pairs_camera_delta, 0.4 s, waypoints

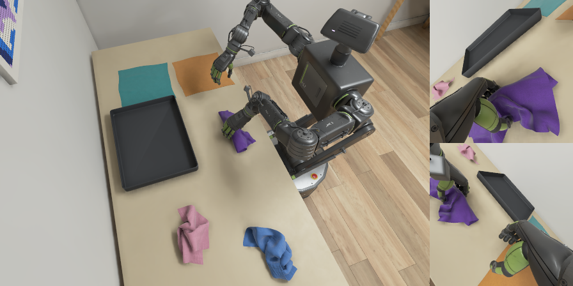R 45 -323 1308, 1 53 85, -77 54 -33, 54, tips 15 13 124, 21 82 125, 4 82 125, -13 82 122, -27 84 109. L 92 -66 1261, 1 51 86, 94 -29 16, 57, tips 15 -15 125, 21 -86 126, 4 -89 125, -13 -87 122, -28 -89 109. Base. Camera 1835, 0 -52 -85

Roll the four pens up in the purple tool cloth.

R: position x=+0 y=+1 z=+0 rotation rx=+0.0 ry=-0.2 rz=-0.4 grip=+1 thumb thumb_x=+0 thumb_y=+0 thumb_z=+0 index index_x=-1 index_y=+0 index_z=+0 middle middle_x=+0 middle_y=+0 middle_z=+0 ring ring_x=+0 ring_y=+0 ring_z=+0 little little_x=+0 little_y=+0 little_z=+0 | L: position x=+0 y=+1 z=+0 rotation rx=+0.1 ry=+0.1 rz=-0.1 grip=+15 thumb thumb_x=+0 thumb_y=+12 thumb_z=+0 index index_x=+0 index_y=-4 index_z=-1 middle middle_x=+0 middle_y=+0 middle_z=+0 ring ring_x=+0 ring_y=-3 ring_z=+0 little little_x=+1 little_y=-2 little_z=-1 | base forward=+1 left=+0 turn_left=+0.0
